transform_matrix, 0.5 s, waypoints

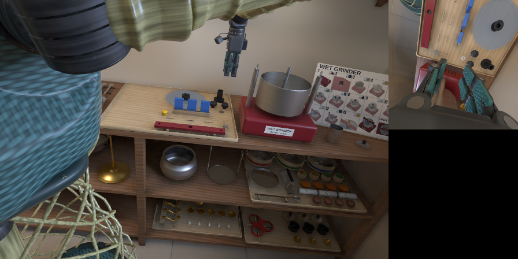R 793 -78 246, 2 0 -100, 80 60 2, 40. Base. Camera -118 -574 581, 69 49 -54, 63 -77 10
matrix: -0.599 0.801 0.023 0.793 0.801 0.599 0.000 -0.078 -0.014 0.018 -1.000 0.246; gripper: 0.040
base: 0.000 0.000 0.000

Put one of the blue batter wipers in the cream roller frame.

matrix: -0.615 0.789 -0.004 0.748 0.789 0.615 0.001 -0.006 0.004 -0.003 -1.000 0.135; gripper: 0.036
